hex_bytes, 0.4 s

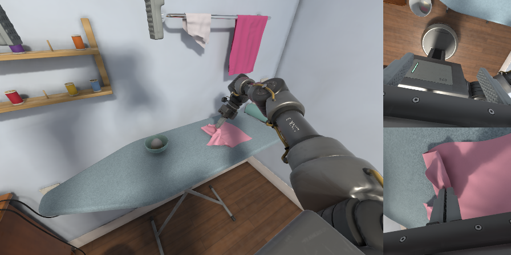R 149 466 668, -51 85 -15, 68 50 53, 2. L -93 1 163, 0 100 0, 88 0 48, 110. Camera 1391, 0 58 81, 100 0 0

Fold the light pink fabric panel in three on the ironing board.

7ED81885C7BA7FF7F1FF3800800800800800800000
